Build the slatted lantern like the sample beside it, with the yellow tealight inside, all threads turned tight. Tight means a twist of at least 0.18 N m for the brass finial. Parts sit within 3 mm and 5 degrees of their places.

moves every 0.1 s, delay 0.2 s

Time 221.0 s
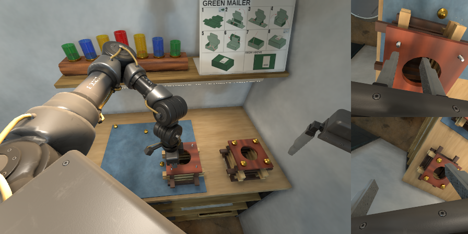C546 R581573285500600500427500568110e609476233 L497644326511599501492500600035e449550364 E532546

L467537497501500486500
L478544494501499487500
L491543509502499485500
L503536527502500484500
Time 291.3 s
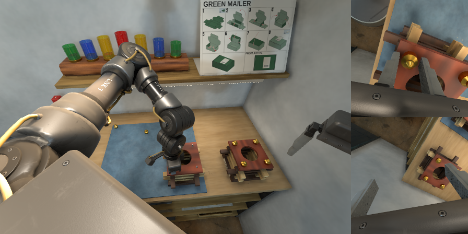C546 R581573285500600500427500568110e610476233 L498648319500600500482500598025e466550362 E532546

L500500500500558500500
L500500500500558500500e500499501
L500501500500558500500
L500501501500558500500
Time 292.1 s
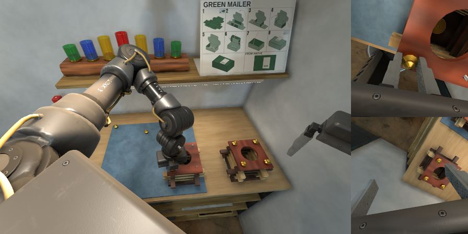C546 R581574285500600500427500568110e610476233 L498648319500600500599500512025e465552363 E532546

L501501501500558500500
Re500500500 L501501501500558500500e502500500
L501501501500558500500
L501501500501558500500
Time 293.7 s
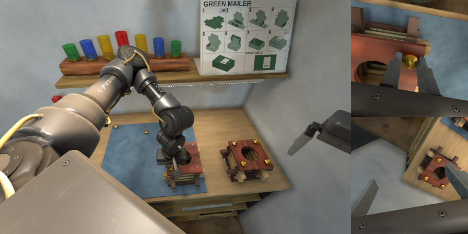C546 R581573285500600500427500568110e610476233 L498648319500600500400500509025e465552362 E532546

L500501499500502500500
hold
hold
L500500500500500500500
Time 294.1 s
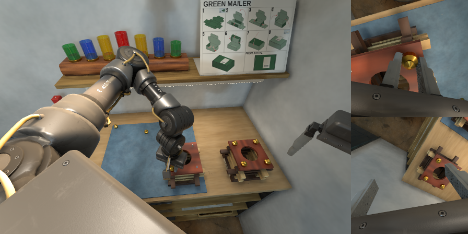C546 R581573285500600500427500568110e610476233 L498648319500600500408500538025e464553362 E532546

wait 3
L500500499500476500510
L500501499500453500508
L500501499500443500500
L500501499500442500500e502499500
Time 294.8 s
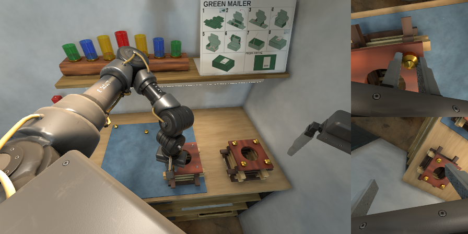C546 R581573285500600500427500568110e610476233 L498648319500600500404500527025e464553362 E532546

L500500500500442500500
L500499500500443500500
L500500500500443500500e502497500
L500500500500443500500
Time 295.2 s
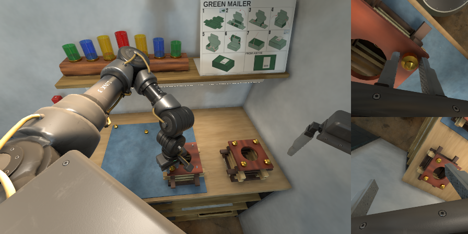C546 R581573285500600500427500568110e610476233 L498649319500600500421500438033e465553362 E532546

L500500500500443500500
L500499500500442500500
L500500500500442500500e501497500
L500500500500443500500
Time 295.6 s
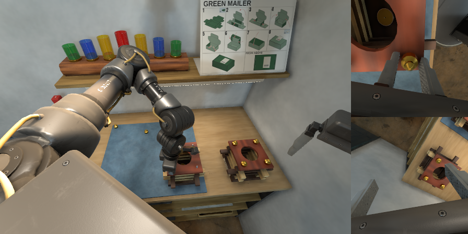C546 R581573285500600500427500568110e610476233 L498648319500600500493500400033e465552362 E532546

L500500500500443500500
L500500500500443500500
L500500500501443500500e502499501
L500500500501443500500
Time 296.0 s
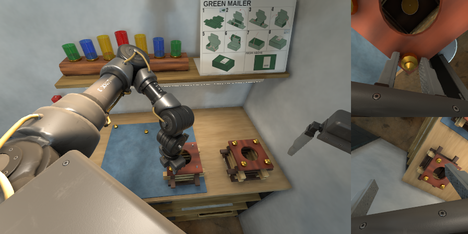C546 R581573285500600500427500568110e610476233 L498648319500600500561500421033e465552362 E532546

L500500499500442500500e502497500
L500500499500442500500
L500499500500442500500
L500500500500442500500
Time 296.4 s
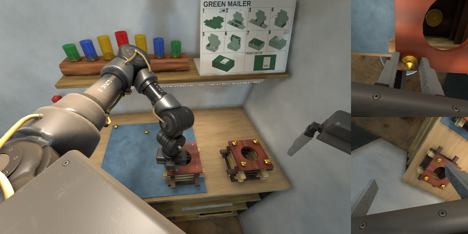C546 R581573285500600500427500568110e610476233 L498649319500600500600500502033e465552362 E532546

L500500500500443500500e501498501
L500500500500443500500
L500499500500443500500
Re500499500 L500500500500442500500e501498500
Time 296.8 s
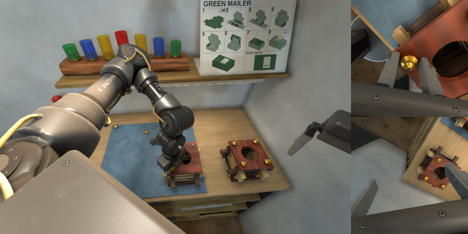C546 R581573285500600500427500568110e610476233 L498648319500600500565500576033e466551362 E532546

L500500500500443500500
L500500500500449500483
L500500499500487500500
L500500499500530500500
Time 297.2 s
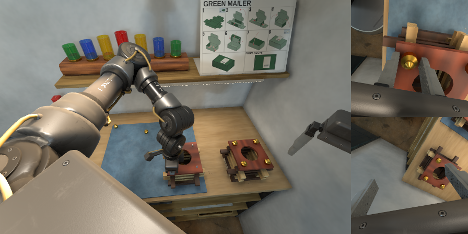C546 R581573285500600500427500568110e610476233 L498648319500600500488500599033e466550362 E532546

Re500499500 L500501500500552500500e500500500
L500501500500555500500
L500501500500555500500
L500501500500556500500
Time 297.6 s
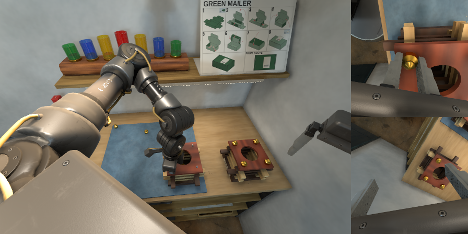C546 R581573285500600500427500568110e610476233 L498648319500600500528500596023e466551362 E532546

Re500500500 L500501500500556500500e501500500
L500501500500555500500
L500501500500555500500
L500501501500556500500
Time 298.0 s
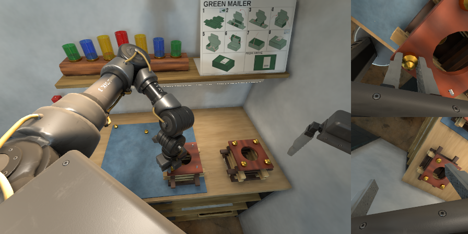C546 R581573285500600500427500568110e610476233 L498648319500600500588500547023e466551362 E532546

L500501501500556500500e501501500
Re501501499 L500501501500555500500
L500501501500555500500
L501502501500555500500
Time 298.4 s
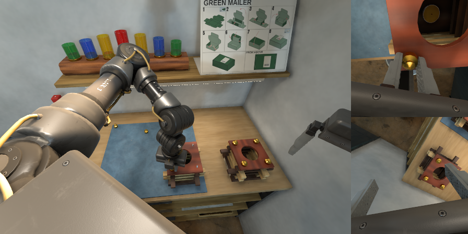C546 R581572285500600500427500568110e609475233 L498646319500600500595500468023e465550363 E532546

L501502500500556500500
L501502500500555500500e501500501
L501502500500556500500
L501502500500553500500
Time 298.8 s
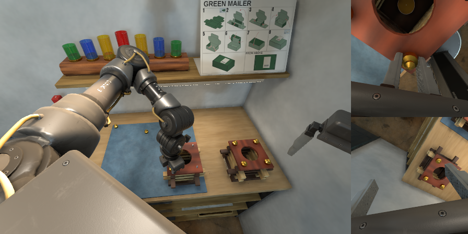C546 R581573285500600500427500568110e610476233 L498648319500600500543500410023e465552363 E532546

L501502500500541500500
L501502500500527500500
L501502500500520500500
L501502500500518500500
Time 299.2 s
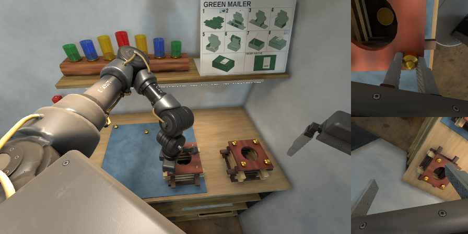C546 R581574285500600500427500568110e610476233 L498649319500600500478500402023e465553363 E532546

L501502500500518500500
L501502500500521500500
L501502500500533500500e502499500
L501502500500546500500
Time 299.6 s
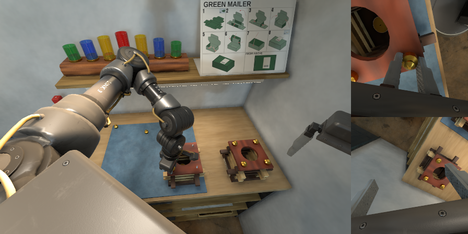C546 R581574285500600500427500568110e610476233 L498649319500600500452500412023e465553363 E532546

L501502500500554500500
L501502499500555500500
L501502499500556500500e502501500
L501502499500552500500
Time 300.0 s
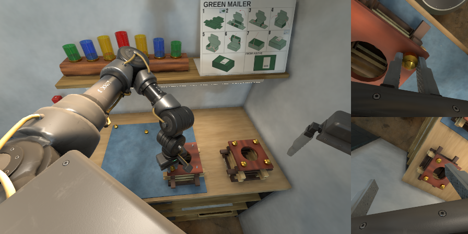C546 R581574285500600500427500568110e610476233 L498649319500600500408500461023e465553363 E532546

L500502499500533500500
L500502499500513500500
hold
hold
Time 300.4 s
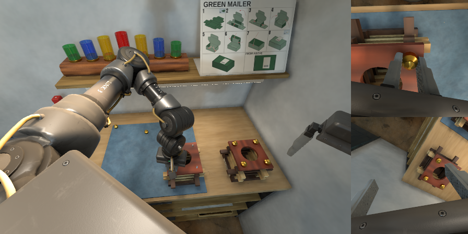C546 R581574285500600500427500568110e610476233 L498649319500600500402500519023e465553362 E532546

L500500500500500500500
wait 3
L500501500500478500510
L500501499500457500500
L500501499500448500500
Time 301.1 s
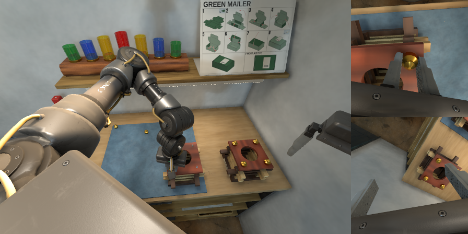C546 R581574285500600500427500568110e610476233 L498649319500600500401500517023e465553362 E532546

L500501500500447500500e502498499
L500500500500448500500
L500499500500448500500
L500499500500448500500
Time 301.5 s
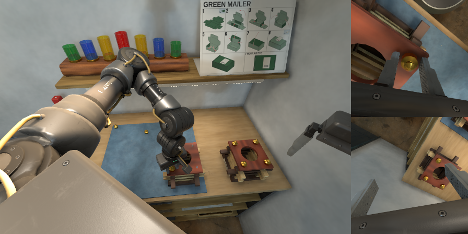C546 R581574285500600500427500568110e610476233 L498649319500600500411500454033e465554362 E532546

L500500500500448500500
L500500500500448500500e501498500
L500500500501448500500
L500499500501447500500
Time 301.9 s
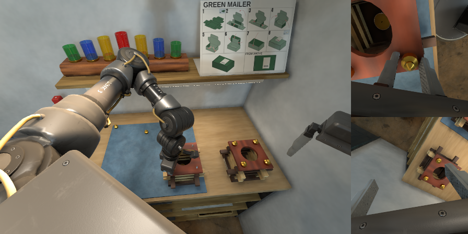C546 R581574285500600500427500568110e610476233 L498649319500600500476500403033e464554362 E532546

L500500499500448500500
L500500499500448500500e501498501
L500500500500448500500
L500499500500448500500
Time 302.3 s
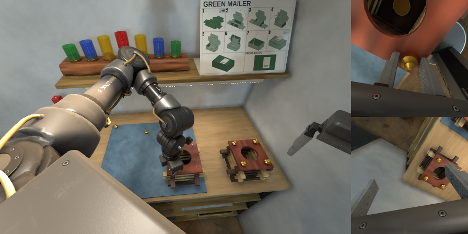C546 R581573285500600500427500568110e610476233 L498649319500600500549500413033e465553362 E532546

L500500500500448500500e500498501
L500500500500448500500
L500500500500454500482
L500500500500482500500
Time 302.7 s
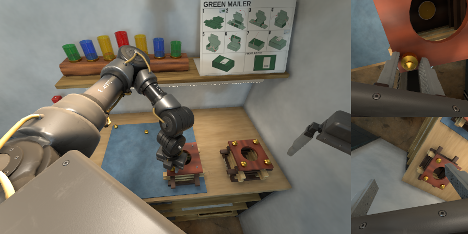C546 R581574285500600500427500568110e610476233 L498649319500600500596500470033e465553362 E532546

L500500500500514500500
L500500500500531500500e501498500
L500501500500534500500
L500501500500533500500
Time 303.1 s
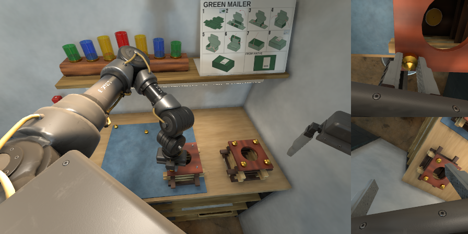C546 R581574285500600500427500568110e610476233 L498649319500600500599500483023e465553362 E532546

L500501500500532500500
L500501500500531500500
L500501500500530500500
L500501500500531500500
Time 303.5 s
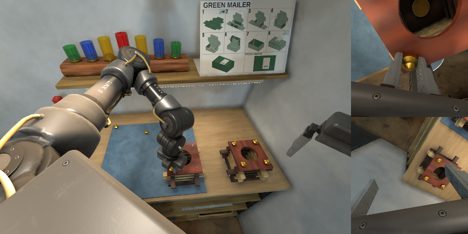C546 R581574285500600500427500568110e610477234 L498650319500600500580500440023e465553362 E532546

L500501500500531500500e501499500
L500501500500531500500
L500501500500530500500
L500501500500523500500
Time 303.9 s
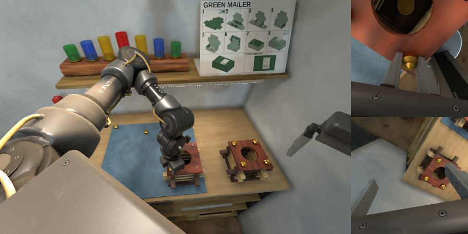C546 R581574285500600500427500568110e610476234 L498649319500600500546500411023e465553362 E532546

L500501500500515500500
L500500500500497500500
hold
hold
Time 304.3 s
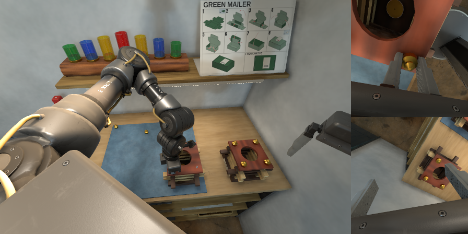C546 R581574285500600500427500568110e610476233 L498649319500600500520500402023e465553362 E532546

hold
hold
L500501500500506500500
L500502500500512500500
L500502500500510500500
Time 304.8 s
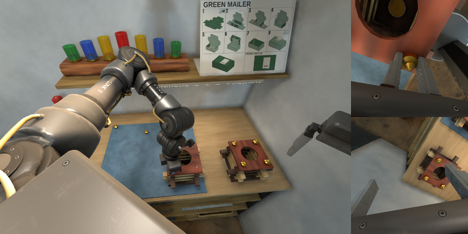C546 R581574285500600500427500568110e610476233 L498649319500600500527500404023e465553362 E532546

hold
hold
L500502500500505500500
L500502500500508500500
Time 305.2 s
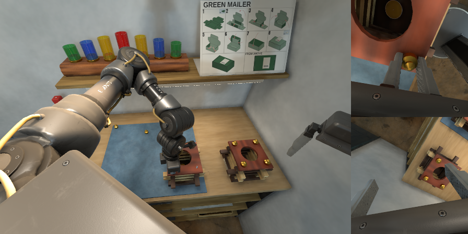C546 R581574285500600500427500568110e610476233 L498649319500600500516500401023e465553363 E532546

L500502500500507500500
hold
hold
L500500500500500500500
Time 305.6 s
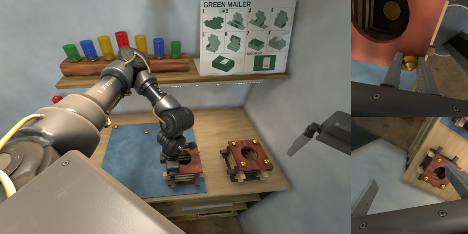C546 R581574285500600500427500568110e610476233 L498649319500600500510500400023e465554363 E532546

hold
hold
hold
L500500500500500500513
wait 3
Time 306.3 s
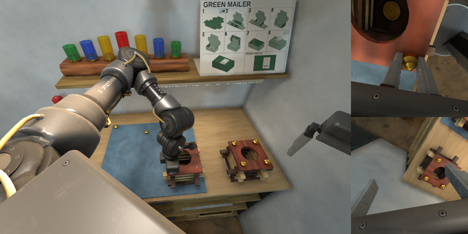C546 R581574285500600500427500568110e610476233 L498649319500600500509500400023e465554362 E532546

hold
L500493500500501500500
L499484501
L493477511502497500500
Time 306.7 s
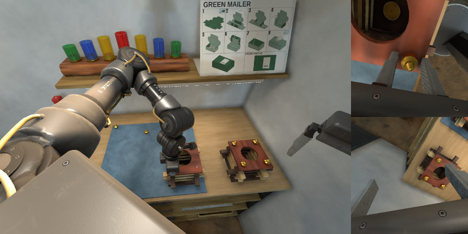C546 R581574285500600500427500568110e610476233 L498649319500600500509500400036e465554362 E532546

L486474523504491500500
L478483534505487499500
L472496542506484499500
L470508546507482499500e452503500
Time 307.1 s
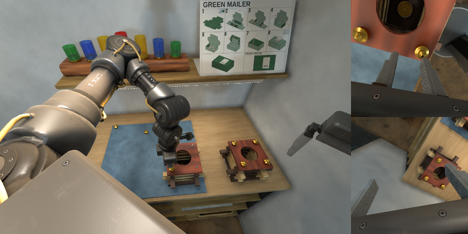C546 R581574285500600500427500568110e609476233 L494639326500600504517504401036e459545363 E532546

L472515545508482498500e457507498
L474520543508483497500
L474523542508483497500
L474525542508483497500
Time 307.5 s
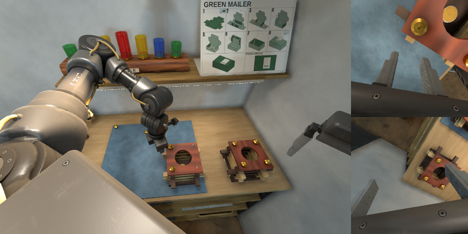C546 R581574285500600500427500568110e610476233 L482643344501599514541512410036e440545363 E532546

L474526542508483496500
L474526542508483495500
L474526542508482495500e471515490
L475526542508483494500e475514489
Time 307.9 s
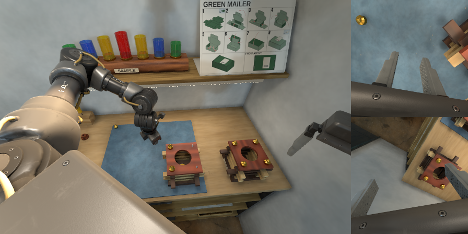C546 R581574285500600500427500568110e610476233 L471654362500597524563519425036e423553360 E532546

L475526542509484494500e476514490
L475525541509484493500
L475525540508484493500
L480520534506487493500
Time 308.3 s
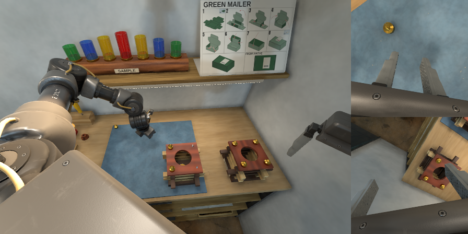C546 R581574285500600500427500568110e610476233 L460665380500593536581521445036e412559356 E532546

L486515525505491495500
L494508513503495497500
L499503504
hold
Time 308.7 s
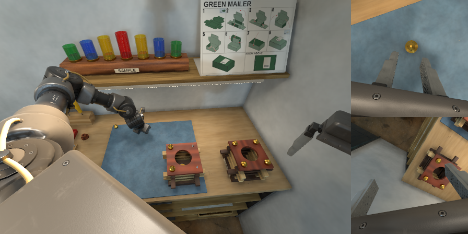C546 R581574285500600500427500568110e610476233 L452672392501590543590518460036e407565353 E532546

hold
hold
hold
L501500500e494508495
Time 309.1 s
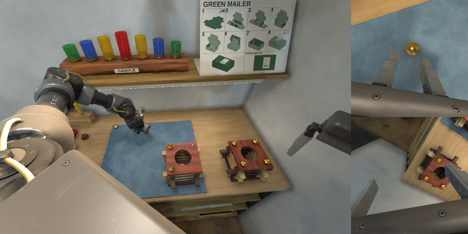C546 R581574285500600500427500568110e610476233 L451673393501590544591517462036e406565353 E532546

Le489514491
Le488516490
Le489516490
Le490516490
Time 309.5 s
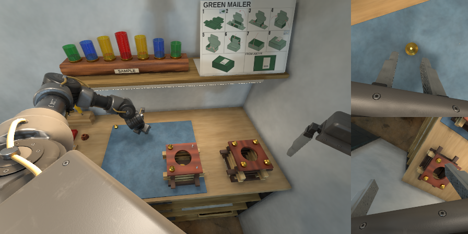C546 R581574285500600500427500568110e610476233 L452673393501590543591517462036e404569351 E532546

Le491515490
Le493516490
Le493517489
Le493517489
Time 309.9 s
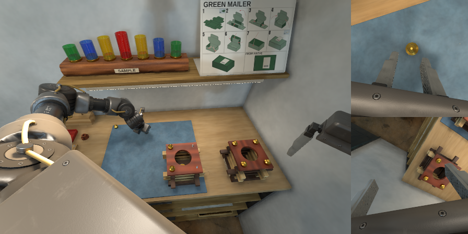C546 R581574285500600500427500568110e610476233 L452673393501590544591517462036e400575347 E532546

Le494517489
Le495517489
Le496517489
Le497518489
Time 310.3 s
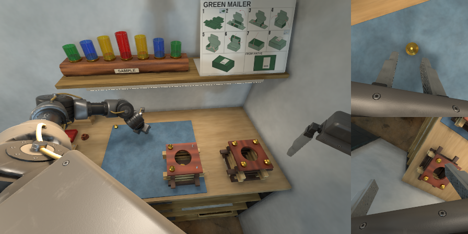C546 R581574285500600500427500568110e610476233 L452673393501590543591517462036e398582342 E532546

Le498519488
Le498520487
Le499521486
Le501522486
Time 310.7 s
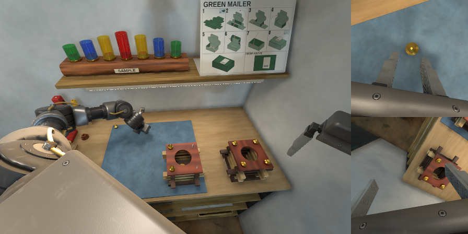C546 R581574285500600500427500568110e610476233 L452673393501590543591517462036e396590337 E532546

Le502522485
Le504524484
Le506525483
Le508526483
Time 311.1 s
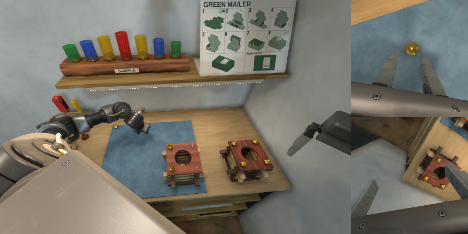C546 R581574285500600500427500568110e610476233 L452673393501590543591517462036e397599331 E532546

Le511527483
Le510523485
L500500500
hold
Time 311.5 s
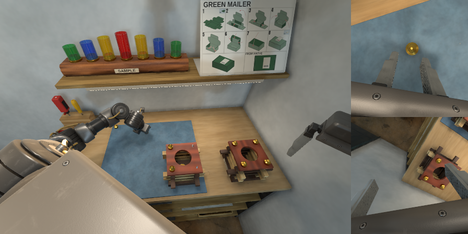C546 R581574285500600500427500568110e610476233 L452673393501590543591517462036e400609324 E532546

hold
L501504502496500500500
L502507505491500500500
L503510507488500500500
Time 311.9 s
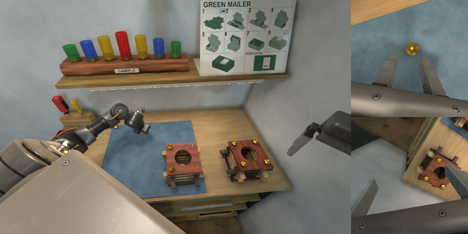C546 R581574285500600500427500568110e610476233 L452673393501590543591517462036e402612323 E532546

L503511507486500500500
L503512506485500501500
L502512506485500501500e528486529
L501512505486500501500e526484526
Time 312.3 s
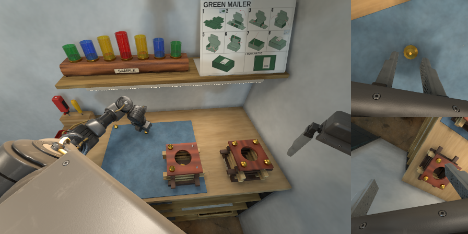C546 R581574285500600500427500568110e610476233 L453678396501597526591510459036e410611330 E532546

L500511503487500500500
L500510501489499500500
L500509500491500501500
L500505500495500501500
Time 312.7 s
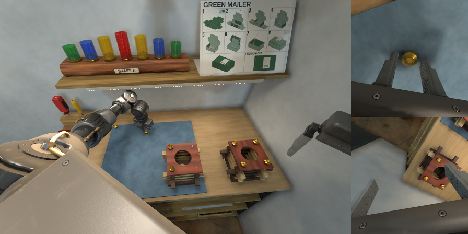C546 R581574285500600500427500568110e610476233 L453683398501600506591502458036e422606341 E532546

hold
hold
L499499500500500500480
hold
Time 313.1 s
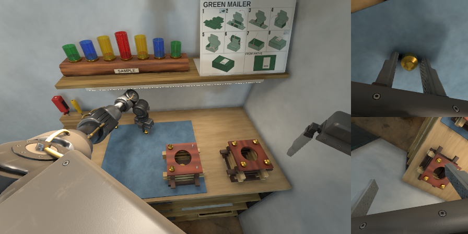C546 R581574285500600500427500568110e610476233 L453685398500600500591500458036e428603345 E532546

L500500500
hold
hold
hold
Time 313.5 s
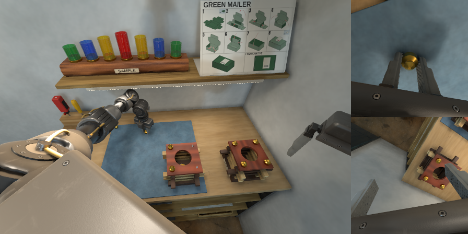C546 R581574285500600500427500568110e610476233 L453685398500600500591500458025e428603345 E532546

L500499500507500500500
L500496500515500499500
L500492499518500499500
L499488496517500499500
L500485484515501499500
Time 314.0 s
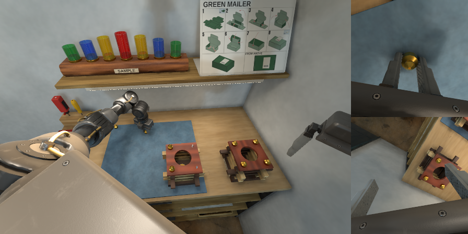C546 R581574285500600500427500568110e610476233 L453684398500600510591504458025e421606340 E532546

L502484471511502500500
L513481464507504501500
L525478464503505501500e496494503
L531477471500504501500e506482522
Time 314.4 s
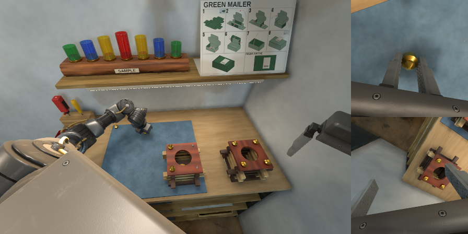C546 R581574285500600500427500568110e610476233 L453679392501595531590513459025e407610329 E532546

L531477480498503501500e511466537
L530478484498503501500e515456543
L529478484498503501500e521451543
L529477483497503502500e528450542
